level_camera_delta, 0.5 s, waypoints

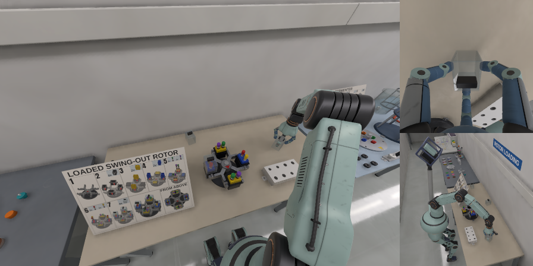R 491 630 526, 0 100 0, 32 0 -95, 54, tips 0 -34 146, 31 18 146, -30 18 146. Base. Camera 683, 0 73 69, 100 0 0

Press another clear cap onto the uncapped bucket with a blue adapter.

R463457478500482500485t500505499i495496498m507496499 B500500500
